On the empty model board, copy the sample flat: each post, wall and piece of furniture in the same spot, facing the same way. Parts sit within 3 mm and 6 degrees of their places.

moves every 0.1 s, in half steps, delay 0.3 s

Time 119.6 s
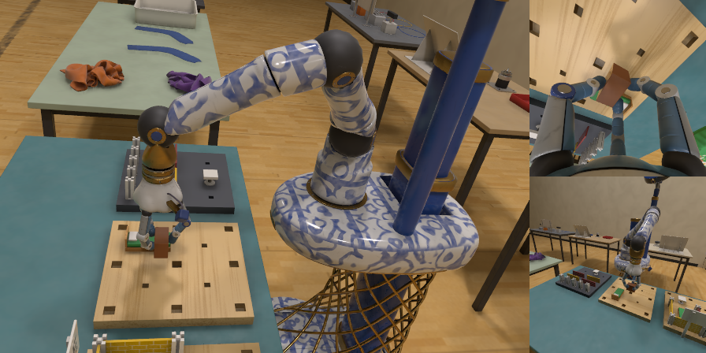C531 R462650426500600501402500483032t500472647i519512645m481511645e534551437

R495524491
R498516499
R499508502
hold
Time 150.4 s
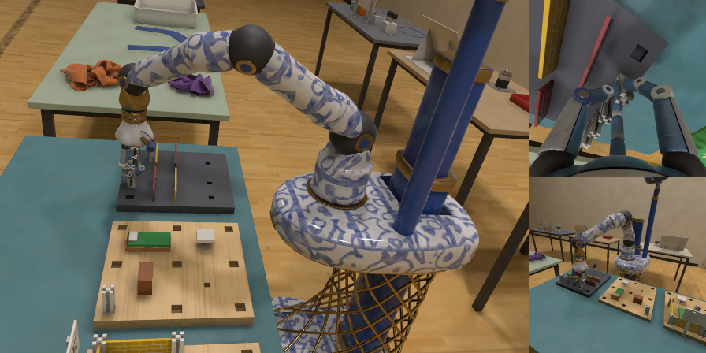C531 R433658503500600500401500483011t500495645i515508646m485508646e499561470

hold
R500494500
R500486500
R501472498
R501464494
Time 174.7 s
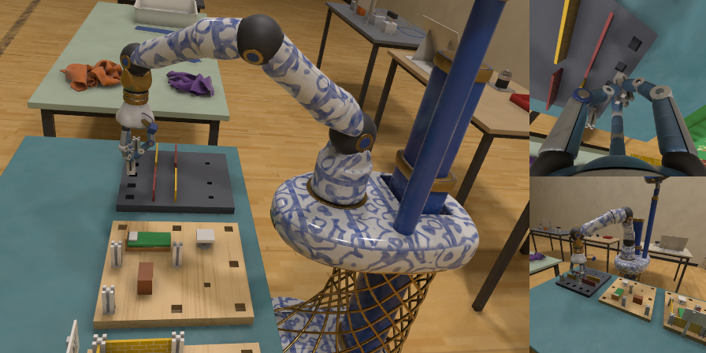C531 R433646499496600499402496483010t500495644i515508646m484508645e505554467

R515498397499500502500e533496454
R515504401i480491488e530500454
R515510407e526504459
R510520427497498501500e516506470
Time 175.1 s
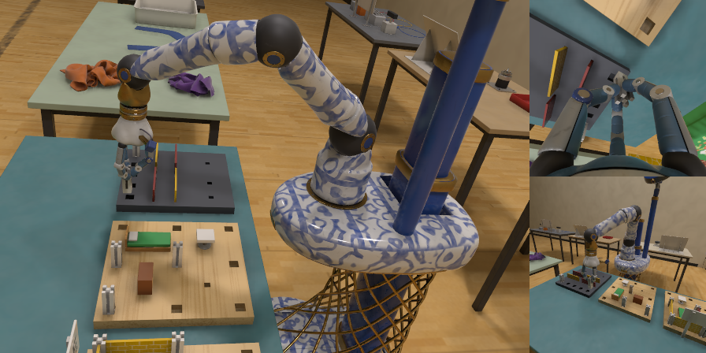C531 R437646477495600499402495483010t500495644i515508646m485508645e512552457

R508526451496498503500
R505528476
R502524492499500502500
R500516500i480492488m520493489
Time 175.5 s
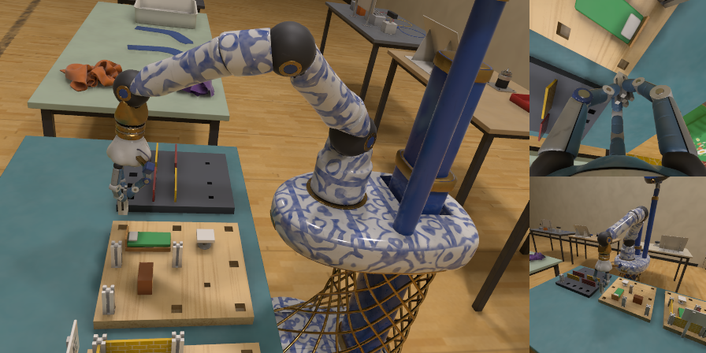C531 R439648460494600498402494483010t500495644i515508646m484508645e516553451

hold
R499502502
hold
R500500500
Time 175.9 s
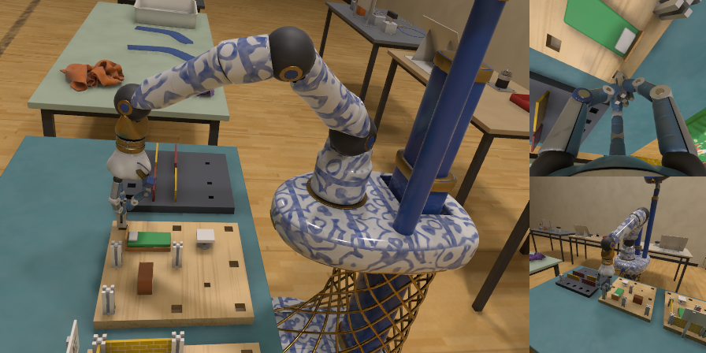C531 R440653457493600497402493482010t500495644i515508646m485508645e515554449

hold
R500500500
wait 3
R502500501
R502502505502498501500
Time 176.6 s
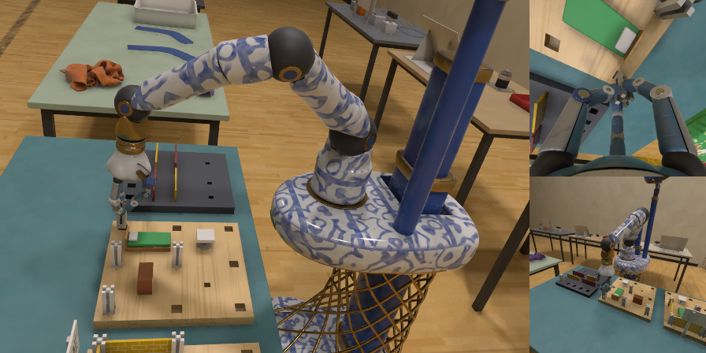C531 R440654457493600497402492482010t500496644i515508646m485508645e515554449

R502504505502496501500t500509495i479492488
R501504503
R500504500
R500506500
R499508502
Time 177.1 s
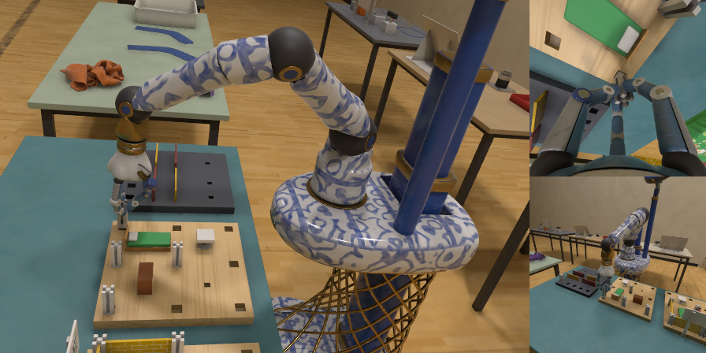C531 R440654458493600498402492481010t500495645i514508646m485508645e515554449

R501510503
R502510501
R500510500
R500510500
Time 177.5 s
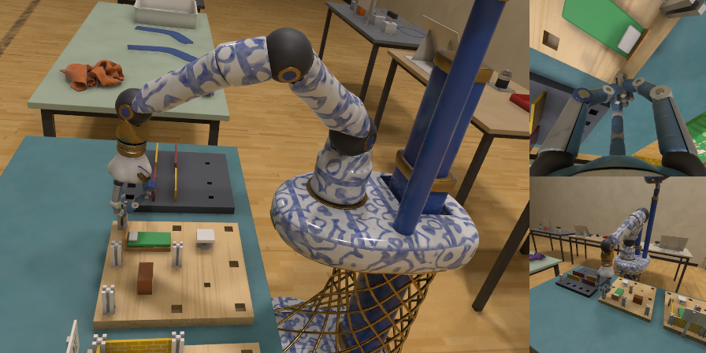C531 R440656458493600498402492481010t500495645i514508646m485508645e514555449

R500510500
R502508501
R500506500
hold
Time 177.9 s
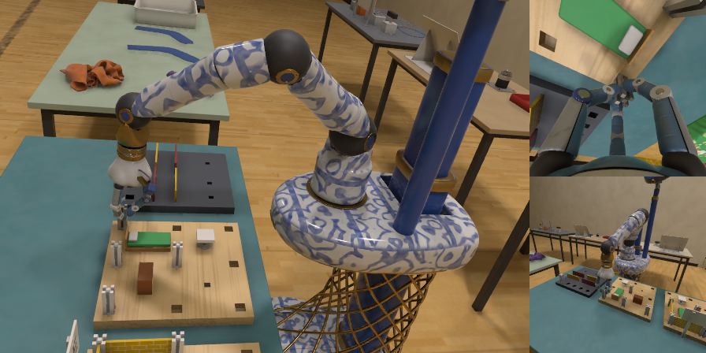C531 R440658458493600498402492481010t500495645i514508646m485508645e514556449

Rm521494489
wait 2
Rt500504498i489496495m511496495
R500500500t500499500i499500500m500499500
Ri501500500m499500500
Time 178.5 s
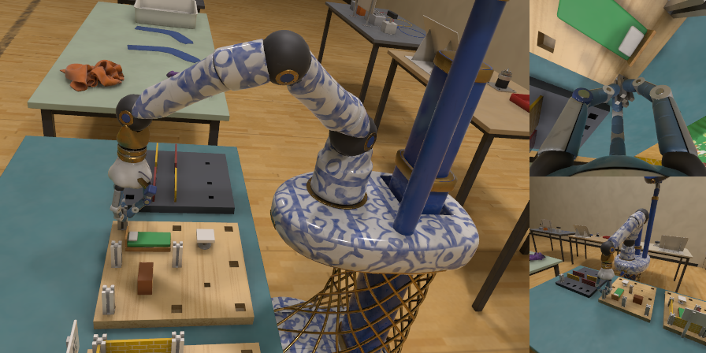C531 R440659458492600498402492481011t500495645i515508646m484509645e514556449

Rt500498500i501501500m499501500
Rt500498500i501501500m499501500
Rt500497500i502501500m498502500
Rt500486501i508505500m492505500
R499492502t500480501i512508500m487508500
R499482502t500482501i510506500m490506500
R501468503i504503501m495503501
R500456504i500500501m501500501
